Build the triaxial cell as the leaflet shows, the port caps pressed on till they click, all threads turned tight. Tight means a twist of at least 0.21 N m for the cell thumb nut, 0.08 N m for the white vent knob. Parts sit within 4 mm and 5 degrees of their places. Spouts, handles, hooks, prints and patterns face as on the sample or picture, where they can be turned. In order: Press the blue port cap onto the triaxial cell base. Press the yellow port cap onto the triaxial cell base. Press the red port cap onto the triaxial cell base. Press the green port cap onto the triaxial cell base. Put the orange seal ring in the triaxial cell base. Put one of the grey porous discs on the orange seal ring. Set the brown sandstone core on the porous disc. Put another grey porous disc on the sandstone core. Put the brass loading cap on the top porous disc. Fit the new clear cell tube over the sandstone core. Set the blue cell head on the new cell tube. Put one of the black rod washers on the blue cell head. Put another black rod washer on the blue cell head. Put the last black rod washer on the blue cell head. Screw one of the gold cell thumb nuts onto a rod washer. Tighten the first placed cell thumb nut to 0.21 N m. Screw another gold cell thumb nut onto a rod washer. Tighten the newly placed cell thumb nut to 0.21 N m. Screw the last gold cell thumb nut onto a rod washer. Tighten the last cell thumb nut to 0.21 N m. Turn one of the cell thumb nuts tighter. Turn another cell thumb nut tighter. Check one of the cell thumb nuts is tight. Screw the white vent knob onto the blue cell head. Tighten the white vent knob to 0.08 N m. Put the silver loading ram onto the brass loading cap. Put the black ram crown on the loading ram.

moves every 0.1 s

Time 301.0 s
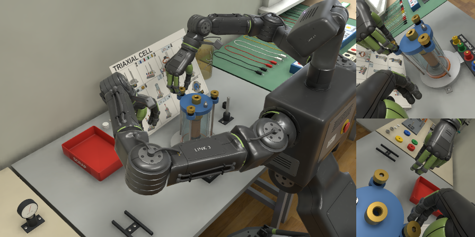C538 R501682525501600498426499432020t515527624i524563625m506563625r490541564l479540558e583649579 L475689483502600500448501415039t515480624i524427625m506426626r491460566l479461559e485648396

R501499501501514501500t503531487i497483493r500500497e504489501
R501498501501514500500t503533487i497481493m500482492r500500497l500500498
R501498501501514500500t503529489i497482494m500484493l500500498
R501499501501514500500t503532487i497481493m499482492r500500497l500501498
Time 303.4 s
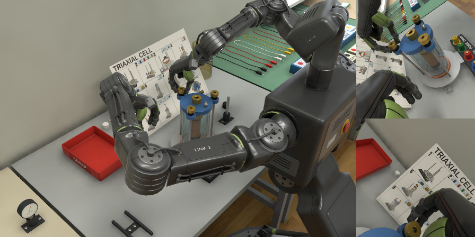C538 R501682524501600501410501543019t515528624i524562625m505562625r490542556l478542551e580627568 L475689483502600500448501415039t515480624i524427625m506426626r491460566l479461559e485648396

R502499501500504499500
R502499501501504499500
R502499501501505500500
R502499501501509500500
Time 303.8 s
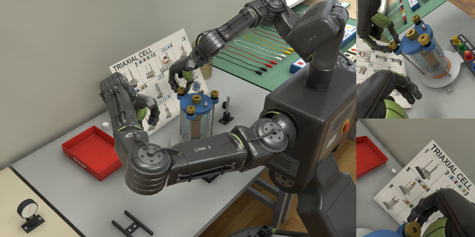C538 R501683524501600501413501549019t514528624i524562625m505562625r490542556l478542551e578627566 L475689483502600500448501415039t515480624i524427625m506426626r491460566l479461559e485648396

R502499501501512500500
R502499501501514500500
R503499501501514499500
R503499501501510499500
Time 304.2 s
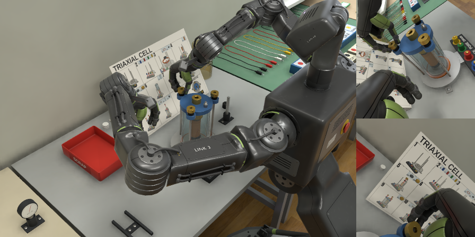C538 R501683524502600501424501565019t513528624i524562625m505563625r490542556l478542551e575625562 L475689483502600500448501415039t515480624i524427625m506426626r491460566l479461559e485648396

R503499501500507500500
R503499501500505500500
R503499501501505499500
R503499501501505499500
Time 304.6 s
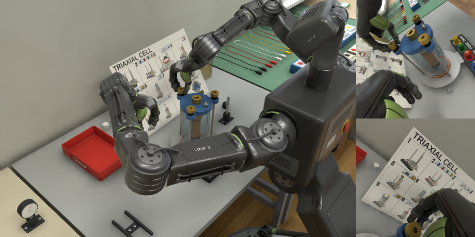C538 R501683524502600501430500571019t512528624i524562625m506563626r490542556l478542551e574625560 L475689483502600500448501415039t515480624i524427625m506426626r491460566l479461559e485648396

R503499501500505499500
R503499501500505500500e497496494
R503499501500505500500t509533487i497482493r500501500
R503499501500505499500
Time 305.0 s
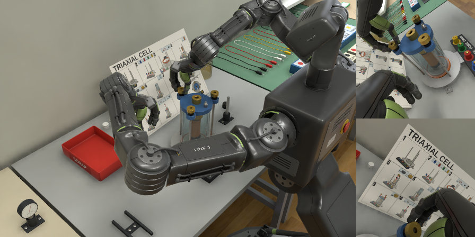C538 R501683524502600501435500576018t510528624i524561625m506563626r490542556l478542551e573624558 L475689483502600500448501415039t515480624i524427625m506426626r491460566l479461559e485648396

R503499501500505499500t511533486
R504499501501505499500
R503499501501505499500
R503499500500505500500
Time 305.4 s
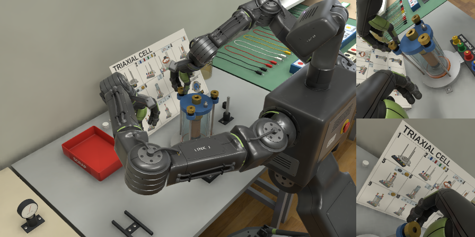C538 R501683524503600502440500580018t511528624i525561625m505562625r490543556l478542551e572624557 L475689483502600500448501415039t515480624i524427625m506426626r491460566l479461559e485648396

R503499500500505500500e495504497
R503499500500505499500t512533486i496481492e494506497
R502499500500505499500
R502499500500505499500e494506497
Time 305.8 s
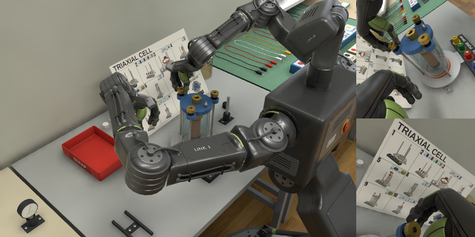C538 R501683524503600501446500584018t511528624i525561625m505562625r490543556l478542551e570625556 L475689483502600500448501415039t515480624i524427625m506426626r491460566l479461559e485648396

R502499500500500500500e499501499
hold
Rt513534485
R501499500500500500500
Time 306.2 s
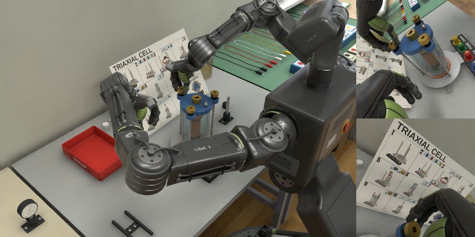C538 R501683524503600501445500584018t512528624i526561625m505562625r490543556l478542551e570625556 L475689483502600500448501415039t515480624i524427625m506426626r491460566l479461559e485648396

hold
hold
R501499500500504500500t513534485i494480491e495505498
R501499500500508500500e492511498
R502499500501509501500
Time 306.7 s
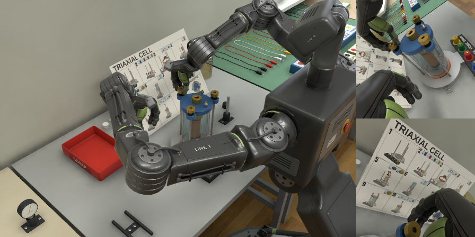C538 R501683524503600501450500587019t513528624i522562625m505561625r490543556l478542551e569627556 L475689483502600500448501415039t515480624i524427625m506426626r491460566l479461559e485648396

R502499499501509501500t513534485i498480492
R502499499501508500500
R501499499500505500500
R501499499500504500500
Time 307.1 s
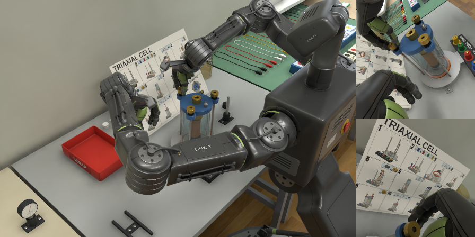C538 R501683524502600502459499591019t516528624i522563625m505561625r490543556l478542551e567628554 L475689483502600500448501415039t515480624i524427625m506426626r491460566l479461559e485648396

R501499499500504501500t509534485
R501499499500504501500
R501499499500503500500
R501499499500503500500
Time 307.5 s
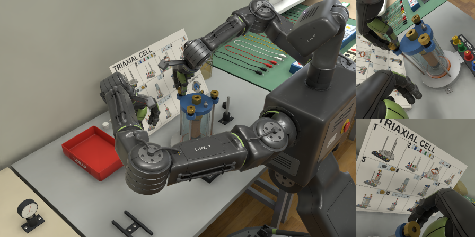C538 R501683524502600501463499593019t515528624i522563625m505561625r490543556l478542551e566628553 L475689483502600500448501415039t515480624i524427625m506426626r491460566l479461559e485648396

R501499499500504500500
R501499499500504500500
R501499499500504500500
R501499499501503501500
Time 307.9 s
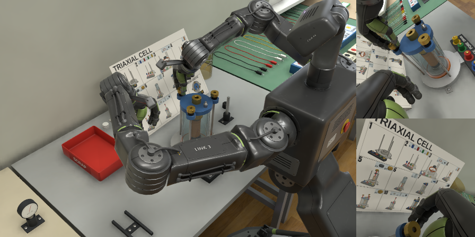C538 R501683524502600501468500595019t515528624i522563625m505561625r490543556l478542551e566628552 L475689483502600500448501415039t515480624i524427625m506426626r491460566l479461559e485648396

R501499499501503501500
R501499499500504500500
R501499500500504500500t509533486i498479491
R501499499500504500500
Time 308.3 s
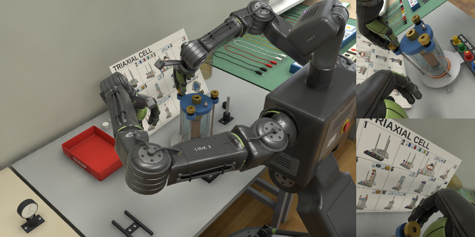C538 R501683524502600502472499596019t515528624i522562625m505561625r490543556l478542551e565629551 L475689483502600500448501415039t515480624i524427625m506426626r491460566l479461559e485648396

R501499499500504500500
R502499499500503501500
R502499499500503501500
R502499499500504500500
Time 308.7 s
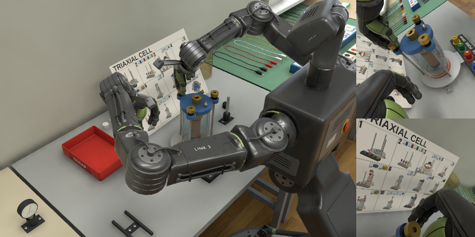C538 R501683524501600502476499597019t514528624i522562625m505561625r490543556l478542551e565629550 L475689483502600500448501415039t515480624i524427625m506426626r491460566l479461559e485648396

R502499500500499500500
hold
hold
hold
hold
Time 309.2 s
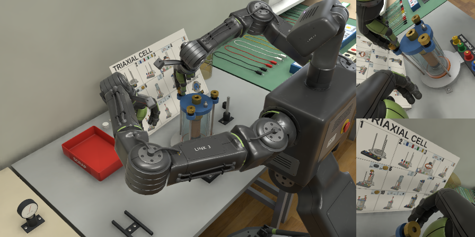C538 R501683524501600502475499597019t515528624i522562625m505561625r490543556l478542551e565629551 L475689483502600500448501415039t515480624i524427625m506426626r491460566l479461559e485648396

R501498500t505521494i499487496m500490496 L494499503500498500500t500498500m500502499
Rt501504499i500498499m500498499 L484499507500495500500t500492499i500503500m500504499r500500499l500500499
R501497500t500498500i500502500m500502500 L470499514500491501500t500496500i500501500m500502500r499500500l500499500
Rt501497500i499504500m500504500 L459500519500487501500t501491498i499505499m500504499r499500498l500499498
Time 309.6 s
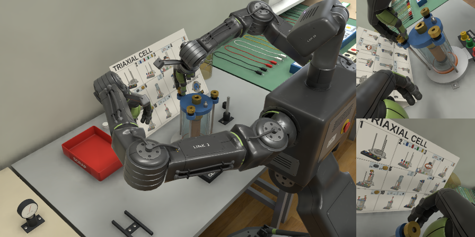C538 R501683524502600502475499597022t514526624i523564625m505563626r490543556l478542551e565629551 L467689486501600500455501411031t515475624i524428625m506429625r490460565l479461559e484647400

R502497500t501493500i499508500m500508500r500499501l500499501 L455503524500485501500t500503500i500499500m500499500r500500501l500500501e490494528
R502495500t501492500i500510500m501511500r500497503 L455506527500484501500i500499500e490494532
R502490499500499500500t500495500i501507500m501508500r500498506l500499504 L458509532500484502500e491497535
R502485498500496500500t500499500i501503500m501503500r500499504l501497505 L463513535501483502500t500503501e491501537
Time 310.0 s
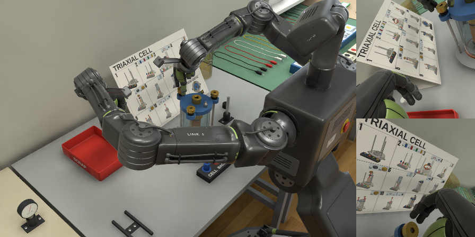C538 R501681524502600502475499597039t515519624i523573626m506573626r490540559l478541552e565628550 L447692497501600500477500403034t515477624i524428625m506429625r490460566l478461560e479645414

R504484493499487500500i501500500r500500503l501498506 L469518539501483502500e493502539
R506486487498477499500r500500502 L474523541500483501500
R507489484498472499500t500501500r500500502l500501503 L481526543500483501500
R506492483498470499500r500500502l500500502 L487529544500484502500
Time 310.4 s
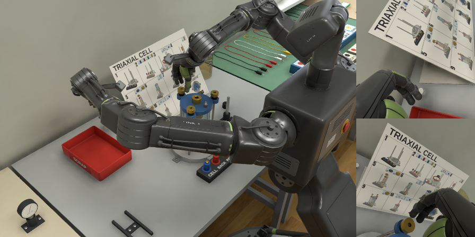C538 R503675519502600501447500585038t515520624i524574626m506573626r490540563l479539558e569625554 L434701515500600500502500400035t515479625i524428625m506429625r490460566l478461560e476647432

R506495482498470499500r500500502 L490530545501485502500
R506495482498470499500r500500502e509502513 L492531545501485501500
R506495483498470499500r500500502e510503514 L492531543500485501500
R506494483498470500500e508506514 L493529540500486501500
